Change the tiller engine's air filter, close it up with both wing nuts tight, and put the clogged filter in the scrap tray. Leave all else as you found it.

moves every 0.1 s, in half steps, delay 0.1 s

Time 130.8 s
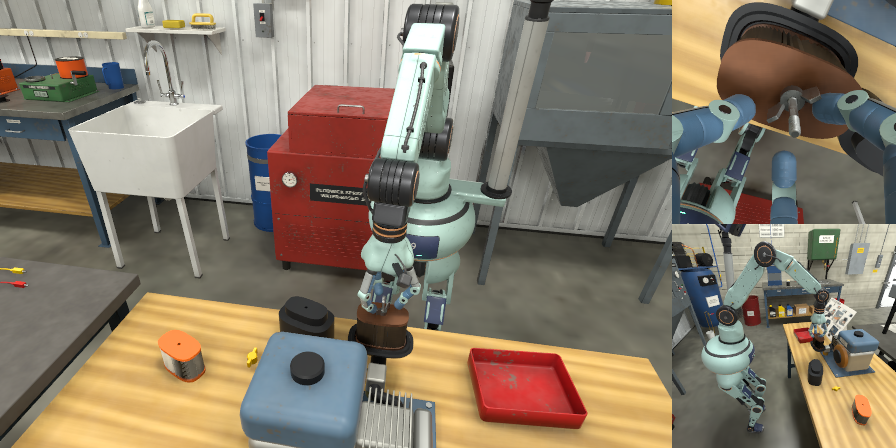C531 R526635406500600500405500532043t500471646i526515646m475515646e548524475

R482502442501496498500i500496500
R449502461i500495500
R441500508500498500500i500498500
R451500545497496501500i501499500m504502500
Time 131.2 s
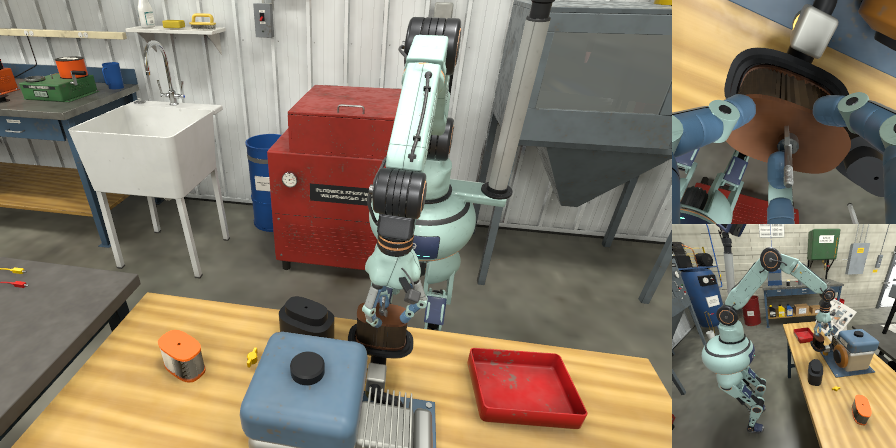C531 R524635396500600501404500529044t500471646i525515646m470510647e546530468

R490498560m504503500
R535498553500496500500m502502500
R562500522t500500501m501502500
R561500479502496501500
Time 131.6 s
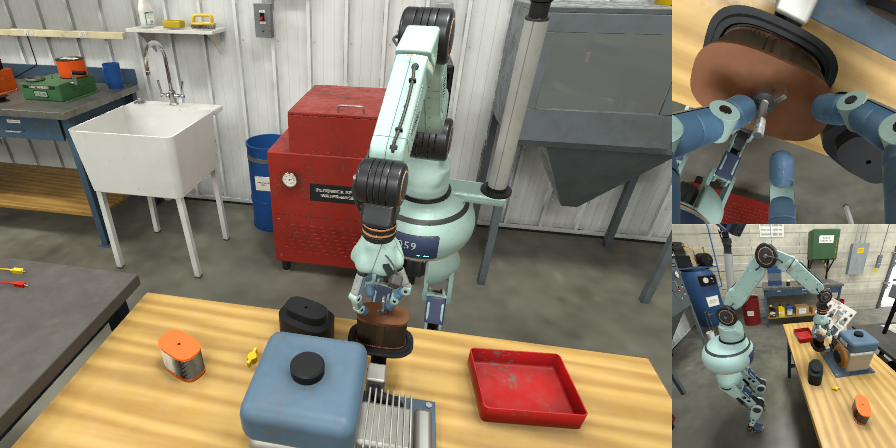C531 R522635406500600500404501527042t500471646i525514646m474513646e546524474

R527502446502496501500
R489502434500496500500i501496500
R456502461499496497500i501496500
R436500500498496499500i500498500
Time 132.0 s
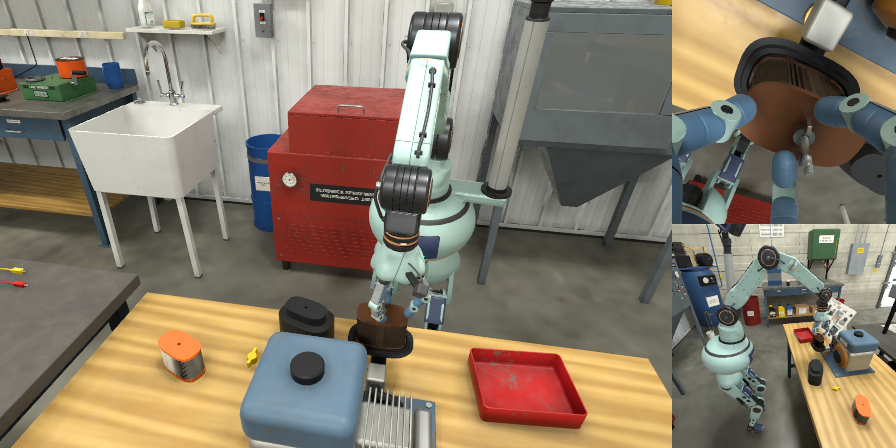C531 R528635398500600500403499525043t500471647i525516646m475514646e548528469

R448498538497496501500i500499500m504502500
R480500561500496500500m505507500
R528500553500496500500m502502500
R561500531502496501500
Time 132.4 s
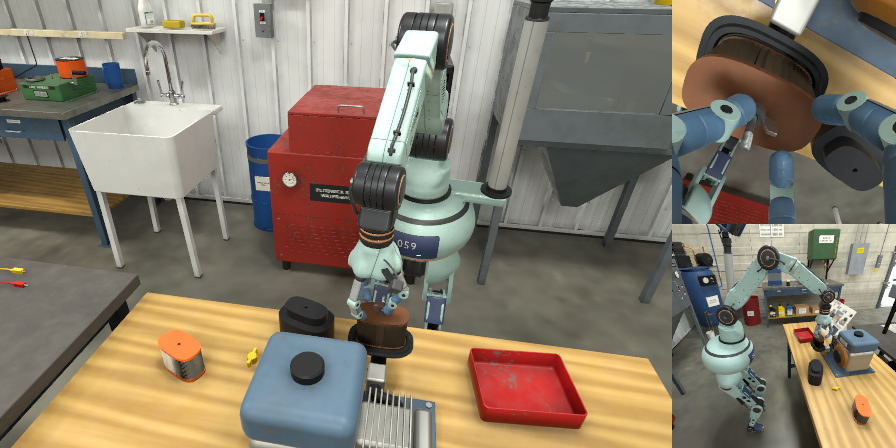C531 R519634403500600499403501523043t500470647i525514646m474513647e544527472

R558498487
R535500449500496500500
R496502436i501496500
R459502448501496498500i504493500
